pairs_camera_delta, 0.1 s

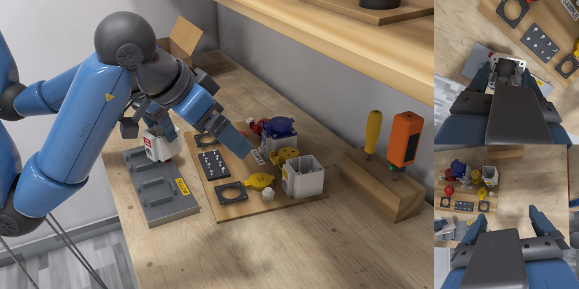R 12 -17 634, 56 49 67, 50 44 -75, 94. L -141 -35 1005, 27 69 67, 68 35 -65, 68. Base. Camera 614, -7 -84 -54

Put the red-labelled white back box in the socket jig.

R: position x=+0 y=+0 z=+0 | L: position x=-39 y=+3 z=+2 rotation rx=+0.9 ry=+10.5 rz=+6.7 grip=-4 | base forward=+0 left=+0 turn_left=+0.0
